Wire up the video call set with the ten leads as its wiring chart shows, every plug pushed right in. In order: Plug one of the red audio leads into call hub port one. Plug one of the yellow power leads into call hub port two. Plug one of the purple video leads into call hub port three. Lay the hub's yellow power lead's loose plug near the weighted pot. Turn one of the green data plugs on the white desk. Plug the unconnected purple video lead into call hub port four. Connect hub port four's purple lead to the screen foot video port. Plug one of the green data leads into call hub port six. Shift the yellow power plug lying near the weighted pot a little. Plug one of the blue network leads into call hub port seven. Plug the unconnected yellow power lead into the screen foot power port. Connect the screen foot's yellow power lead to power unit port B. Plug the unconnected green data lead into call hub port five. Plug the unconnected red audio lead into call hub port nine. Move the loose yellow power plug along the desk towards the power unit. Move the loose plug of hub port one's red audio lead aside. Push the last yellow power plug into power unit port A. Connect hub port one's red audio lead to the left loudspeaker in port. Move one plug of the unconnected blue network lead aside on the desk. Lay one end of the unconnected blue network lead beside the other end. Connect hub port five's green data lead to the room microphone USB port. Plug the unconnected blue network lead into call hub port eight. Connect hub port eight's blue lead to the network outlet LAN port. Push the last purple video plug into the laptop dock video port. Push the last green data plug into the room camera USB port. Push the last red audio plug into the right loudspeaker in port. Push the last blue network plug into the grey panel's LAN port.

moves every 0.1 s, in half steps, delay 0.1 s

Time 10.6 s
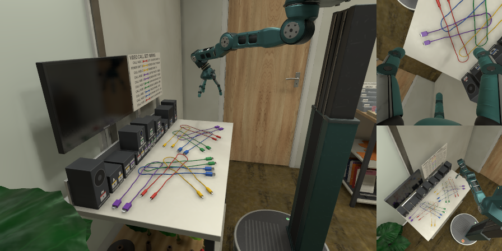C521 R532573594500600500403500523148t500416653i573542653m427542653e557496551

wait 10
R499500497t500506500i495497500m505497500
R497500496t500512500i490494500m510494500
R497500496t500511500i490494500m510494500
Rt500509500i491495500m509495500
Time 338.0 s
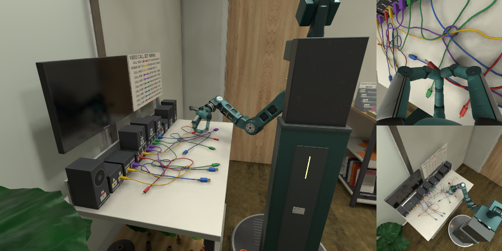C521 R509619538454581463563559551000t500494634i509505638m492505638e592607527

R452498527500554504500
R453502526500554504500
R451508526500556504500
R449514526500558504500
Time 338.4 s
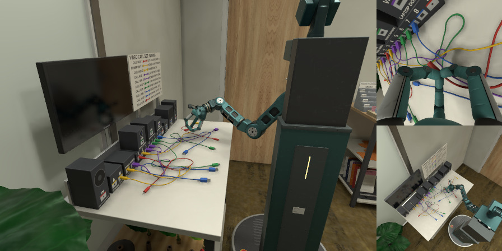C521 R499618544442580484577560522000t500494634i509505638m492505638e593611521

R449520526501556503500
R451524526501552503500
R450524524501542503500
R448524518501532503500
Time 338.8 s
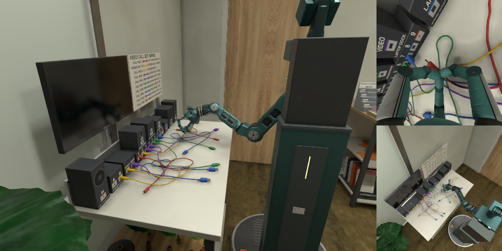C521 R487622551439579508578562489000t500494634i509505638m492505638e590612515

R447520516501518503500
R452516511502506501500
R464512509
R477508506
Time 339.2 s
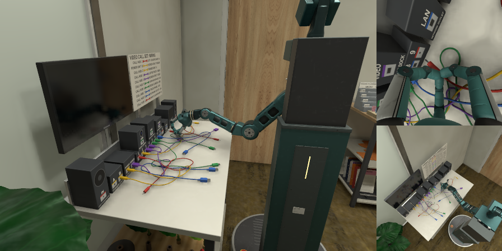C521 R476627555440578517575563478000t500494634i509505638m492505638e583607514

hold
hold
R500498500
hold
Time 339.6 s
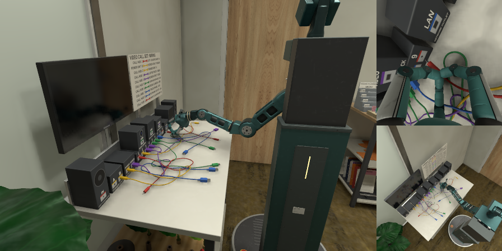C521 R473628556440578517575563478000t500494634i509505638m492505638e581605515

R497500501
R489498503499498497500
R483496507498496495500
R486496506498496495500
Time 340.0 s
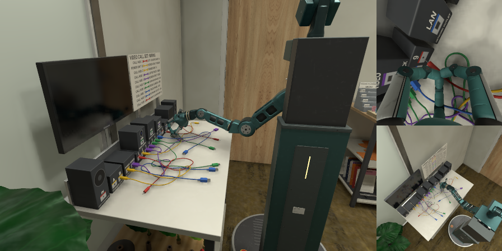C521 R472627556440579517576562479000t500494634i509505638m492505638e579604515

R492500503
R496502500
R495502497
R495504497
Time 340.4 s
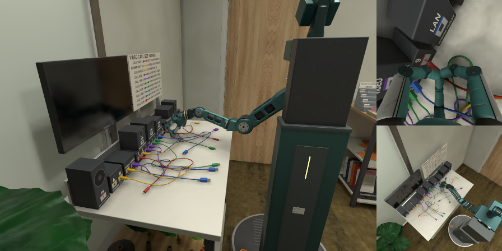C521 R470628557442580515577560480000t500494634i509505638m492505638e577601517

R496504498
R496500500
R494498504
hold
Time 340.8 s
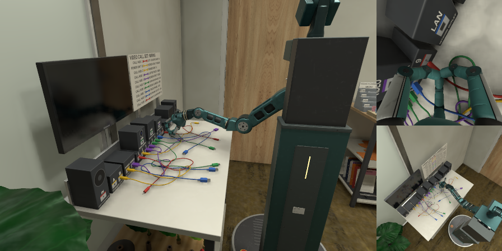C521 R469628557442580515577560480000t500494634i509505638m492505638e576600517

hold
R497498501
hold
Rt500510492i480489481m521488480
R497496501t500511491i479488480m522487479
hold
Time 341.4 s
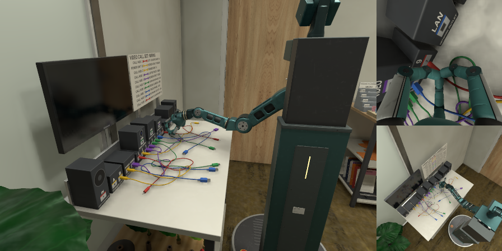C521 R468628557442580515577560480000t500494634i509505638m492505638e575599517

R495496502
R490496502
R487496503
R487498504
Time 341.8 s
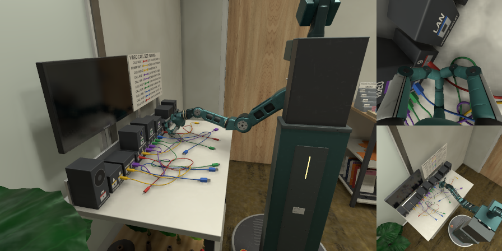C521 R468628557442580515577560480000t500494634i509505638m492505638e575599517

R485498503t500511491
R482496504
R480496503
R479498505
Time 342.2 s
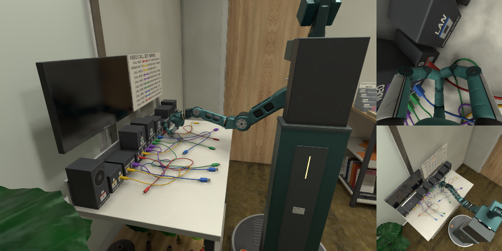C521 R466628557442580515577560480000t500495634i509505638m492505638e573597518

R485498503
hold
hold
R493496501t500509493i481489482m520488481
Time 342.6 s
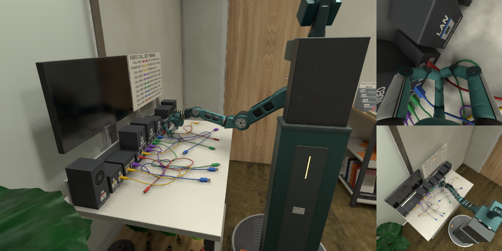C521 R466628557442580515578560480000t500495633i509505638m491505638e572596518

R498496499t500500498i491495490m510494490
R500498500t500490502i503502497m497502497
Rt500487503i507504499m492505499
Rt500489503i508505500m491505500
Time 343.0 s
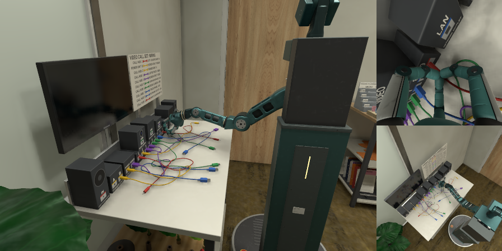C521 R466628557442580515577560480005t500490634i510506635m490505636e573597518

Rt500494502
R500500500i502501500m498501500
R503496499t500499500
R508488497
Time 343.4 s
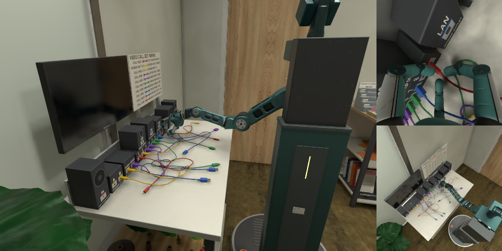C521 R466627557442580515577560480022t500481637i517510636m483510636e573597518

R522478496
R540468491
R558462487
R569460484
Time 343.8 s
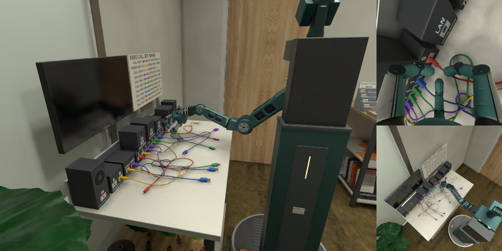C521 R472622556442580515577560480022t500481636i516509636m483510636e577601517

R573460481502498496500
R566462475505494494500t500499500i501501500m499501500
R547470470514484489500
R524480465524474483500t500499500
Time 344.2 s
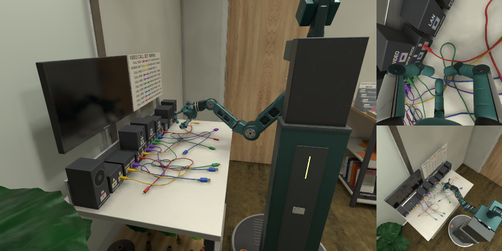C521 R487613551443580516579559484023t500480636i517510636m483510636e585609514

R509486460531468480500
R503490459531464478500
R503494459531462478500
R502496461532462481500
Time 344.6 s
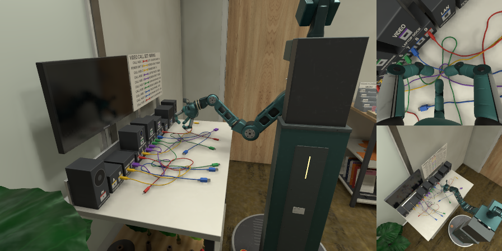C521 R489611543451584522587546518024t500480636i517510636m482510636e584608512

R502498461531460482500
R503500459530460481500
R504502462529460483500
R503504463526458484500
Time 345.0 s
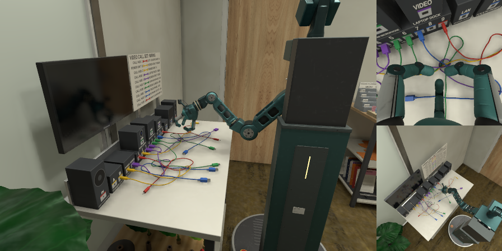C521 R490611534455585529581526552024t500480636i517510636m482510636e580606510

R503506463525458486500
R503506463525456486500
R505508464524456488500
R505510464524454488500
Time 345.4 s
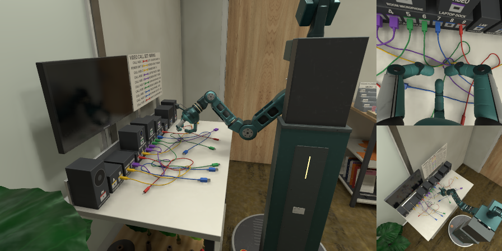C521 R491612526454583531561504579024t500480636i517510636m482510636e578605508

R504512466522452487500
R502512465520452488500
R503514463517452489500
R504516466515450488500
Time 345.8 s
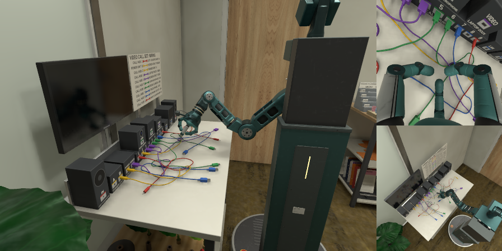C521 R491614518451583527528485595024t500480636i517510636m482510636e576604506

R503516468514452487500
R502516470511454488500
R503512477507466490500
R501508485503478495500
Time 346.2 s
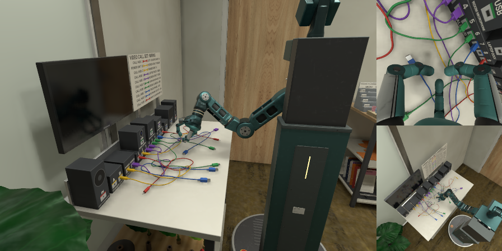C521 R492618511450585518492475596024t500480636i517510636m482510636e573601505

hold
R500500500501498498500
R502500501
hold
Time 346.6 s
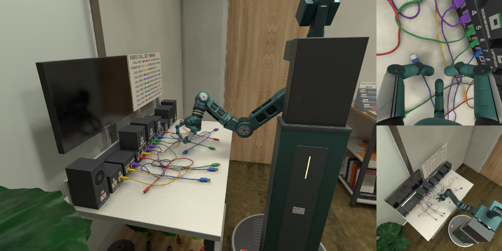C521 R492619509451586515485474595024t500480636i517510636m482510636e572600505

hold
B505500500
B513500500
B522500500
B531500500
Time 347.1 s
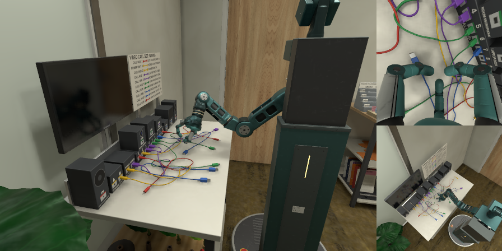C521 R493619511451586516485474595024t500480636i517510636m482510636e573600507

B540500500
B548500499
B554500499
B559500500
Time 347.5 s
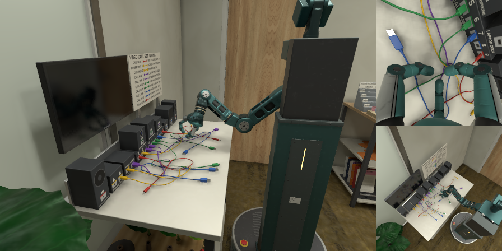C521 R497619528451586516485474595024t500480636i517510636m482510636e577600524

B563500500
B567500500
B569500499
B568500499
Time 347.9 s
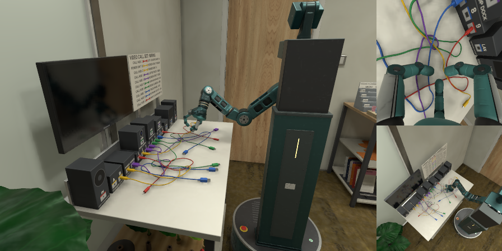C521 R503619555451586516485474595024t500480636i517510636m482510636e583600551

B567500499
B565500500
B561500500
B557500500
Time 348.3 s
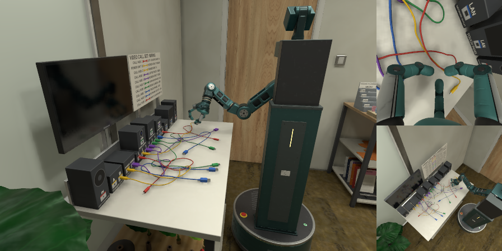C521 R510619584451586515485474595024t500480636i517510636m482510636e590600580

B551500500
B544500500
R499500497 B536500500
R499500497500500500500 B528500500
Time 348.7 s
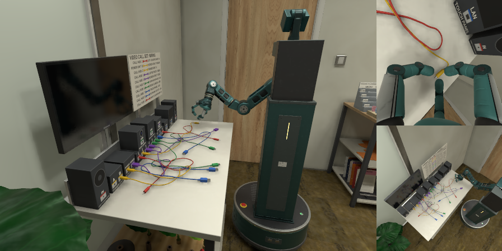C521 R515619607451586515485474596024t500480636i517510636m482510636e595600602

B519500500
B509500500
hold
hold
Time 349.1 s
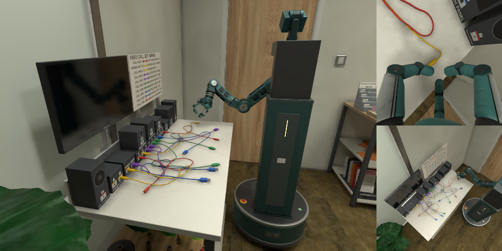C521 R517619616451586515485475596024t500480636i517510636m482510636e597600611

R500514496 B500500500
R500528496
R501534494500498500500
R501530494
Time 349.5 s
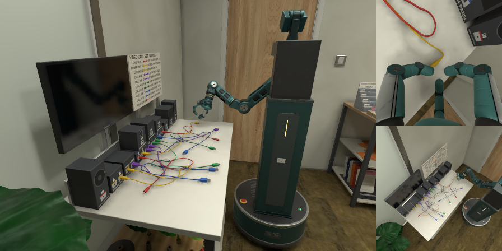C521 R517622615451586515485474596024t500480636i517510636m482510636e598602610

R501520494
hold
hold
hold
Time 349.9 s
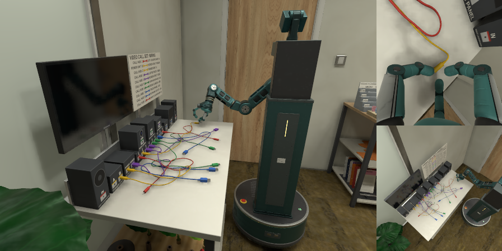C521 R517626613451586515484474595024t500480636i517510636m482510636e600603609

hold
R492508503
R485518508
R483526511
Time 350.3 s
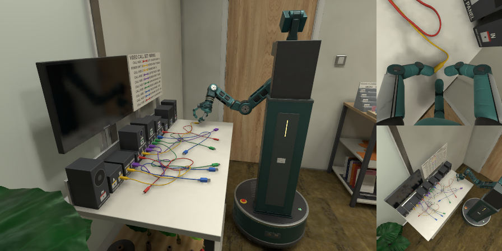C521 R516627614451586515484474595024t500480636i517510636m482510636e599603609

R484530510
R491524504
R497516501t500503500i498499500m502499500
R500508500t500505500i496498500m504498500
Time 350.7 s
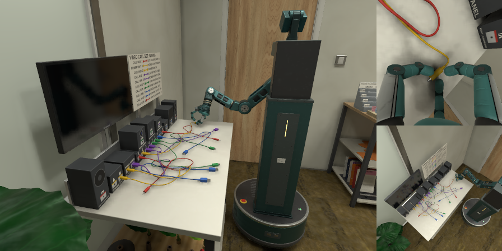C521 R513633616451586515484474595024t500480636i517510636m482510636e599602610

R500504500t500505500m504498500
R500504500501500498500t500504500i496498500m504498500
Rt500504500i496498500m504498500
R501502498500500500500t500499500i496498500m500500501
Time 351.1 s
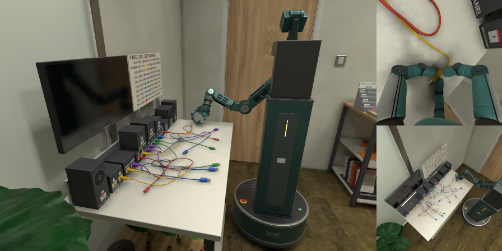C521 R513634616451586515484474595015t500485636i514508636m486508636e599602610

Rt500502498i496498498m504498497
hold
hold
Rt500503498m505497497
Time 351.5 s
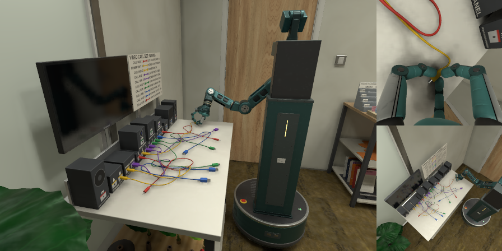C521 R513634616451586516484474595012t500485636i511506635m487508637e599603610

Ri498499499m505497496
R500502500t500504497m506496496
Ri498499499m507496495
R500500500t500505496i498499499
R500494500i497498499m508495494
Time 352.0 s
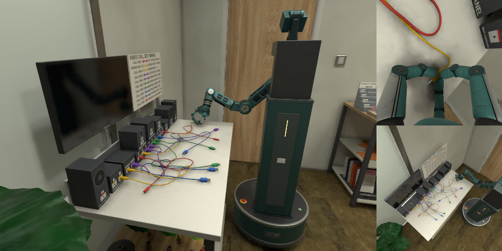C521 R513634616451586516484474595010t500486636i509505633m487507636e599602610

R500482500t500506495
R500464500500502500500m509494493
R501454498500508500500t500507495m510494492
R505458496500518500500t500508495i498499500m510493492
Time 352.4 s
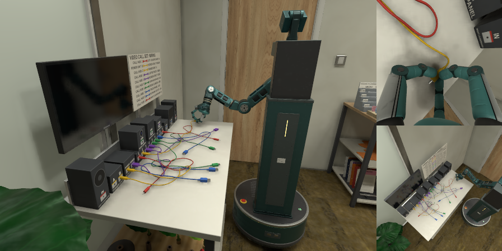C521 R513629616451586516485474595009t500486636i508504632m487507636e598601610

R509466496500532500500t500508494m511493491
R513476493500544500500m511492491
R513484491500552500500m511492490
R513486491500556500500m511492490
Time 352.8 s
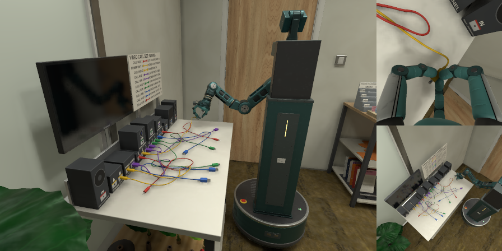C521 R515622615458586528512474596009t500486636i508504633m487507636e598602607

R513486493501556503500t500509493m511492490
R513486493501556503500m511492490
R513488493500554500500m511492490
R513486493500552500500i499499501m511491490
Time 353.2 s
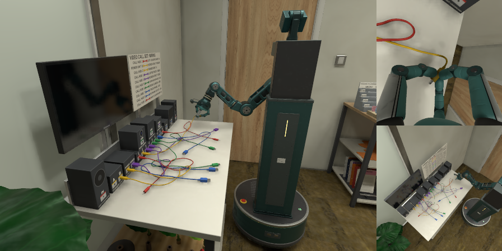C521 R519619613473586544550474582008t500486636i507504633m487507636e598603601

R512488495502550501500m511491490
R509492496502538501500m510491490
R506494496500524500500m510491490
R503496499500512500500m510491490
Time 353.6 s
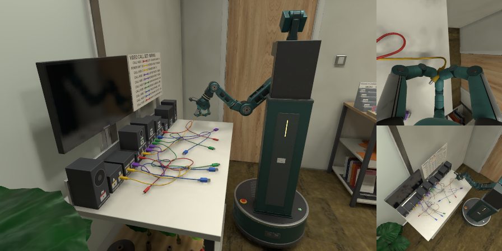C521 R521617612488586550574474562008t500486636i507504633m488507636e596601596

Rm510491490
Ri499499501m510491490
Ri500499501m510490490
Rt500509492m510490489
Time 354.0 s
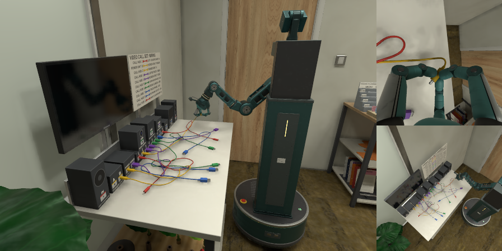C521 R521617612490586551576474559008t500486636i508504633m488507636e595600595

Rm510490489
Rm510490489
R501500503i500500502m510490489
Rt500510492m510490489
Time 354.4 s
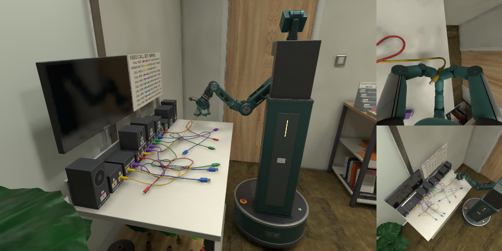C521 R521617612490586551576474560008t500486636i508504633m487507636e595600595

Rm510490489
Rm510490489
Rm510489489
Rm510489489
Rm510489489 B498500500
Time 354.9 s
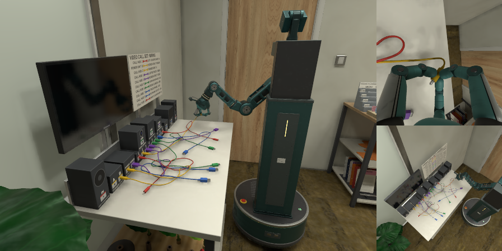C521 R522617613490586551576474560009t500486636i508505634m487507636e595600595

Ri500499501m510489489 B493500500
Rm510489489 B485500500
Rm511489489 B476500500
Rm511489489 B468500500
